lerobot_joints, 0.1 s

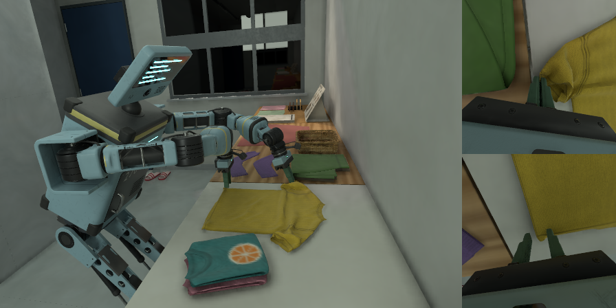R joints 122 -14 -99 74 -87 80 -91, 427 167 39, 0 2 -100, 0 -100 -2, 31. L joints 119 36 -100 72 -98 58 -159, 700 251 23, 38 -9 -92, -31 -95 -3, 2. Torso joints 357. Base. Camera 724 -956 556, -22 92 -31, 97 21 -7
{"right_j1.pos": 121.8, "right_j2.pos": -14.5, "right_j3.pos": -98.9, "right_j4.pos": 74.2, "right_j5.pos": -86.6, "right_j6.pos": 80.4, "right_j7.pos": -91.4, "right_grip.pos": 28, "left_j1.pos": 118.7, "left_j2.pos": 35.8, "left_j3.pos": -100.0, "left_j4.pos": 71.8, "left_j5.pos": -98.0, "left_j6.pos": 58.1, "left_j7.pos": -158.8, "left_grip.pos": 2, "t1.pos": 357.3, "forward.pos": 0.0, "left.pos": 0.0, "turn_left.pos": 0.0}

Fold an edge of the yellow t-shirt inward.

{"right_j1.pos": 119.7, "right_j2.pos": -14.7, "right_j3.pos": -98.1, "right_j4.pos": 73.8, "right_j5.pos": -89.0, "right_j6.pos": 80.7, "right_j7.pos": -91.2, "right_grip.pos": 28, "left_j1.pos": 119.0, "left_j2.pos": 35.9, "left_j3.pos": -100.0, "left_j4.pos": 72.0, "left_j5.pos": -97.9, "left_j6.pos": 58.3, "left_j7.pos": -158.8, "left_grip.pos": 0, "t1.pos": 355.2, "forward.pos": -0.1, "left.pos": -0.1, "turn_left.pos": 0.0}
